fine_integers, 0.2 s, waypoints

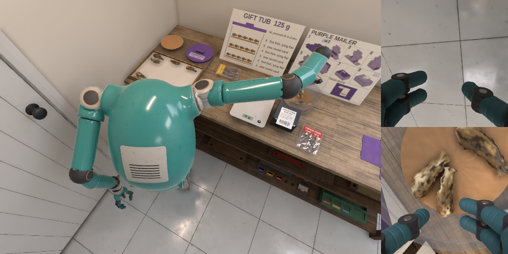R 310 -752 852, 14 -2 -99, -62 78 -10, 34, tips 0 -26 145, 12 25 147, -12 25 147. L -250 251 340, -30 -11 -95, 77 -61 -17, 39, tips 0 29 146, 12 -28 146, -12 -28 146. Base. Camera -454 -212 1678, 51 4 -86, 4 -100 -3
31033,-75248,85246,-10051,28475,-1024,3364,0,-2596,14543,1151,2456,14655,-1151,2499,14692,-25030,25132,34040,-27407,-13741,5056,3936,0,2866,14577,1152,-2780,14632,-1152,-2780,14632,0,0,0

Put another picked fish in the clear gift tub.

31380,-73548,89045,-10308,28435,-838,3370,0,-2586,14539,1152,2477,14655,-1152,2509,14686,-25035,25132,34039,-27406,-13741,5055,3992,0,2844,14543,1151,-2812,14639,-1152,-2813,14639,-4,-6,0
